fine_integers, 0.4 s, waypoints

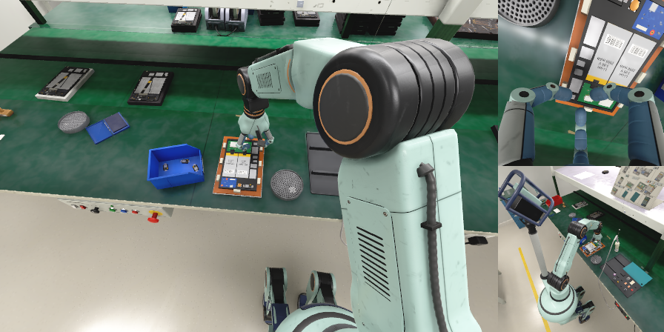R 494 241 71, 1 1 -100, 20 98 1, 30, tips 0 -23 133, 20 11 133, -20 11 133. Base. Head 5 58. Camera 50 216 636, 53 5 -85, 9 -100 0
49414,24097,7146,3227,31138,170,3018,0,-2298,13296,2022,1150,13259,-2013,1121,13283,0,0,0,861,10117

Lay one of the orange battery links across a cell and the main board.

39252,15081,11575,7553,30420,98,3044,0,-2325,13301,2067,1162,13255,-2065,1123,13278,1,9,0,861,10115
